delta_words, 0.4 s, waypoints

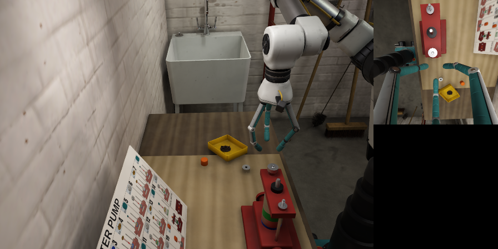R 204 523 666, 0 100 -1, -82 0 57, 46, tips 0 -30 199, 25 15 200, -25 15 200. Camera 788, -3 56 83, 100 5 0

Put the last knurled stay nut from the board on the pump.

R left 10 down 47 away 82 ccw 51 open 1t500500500i501500500m500500500
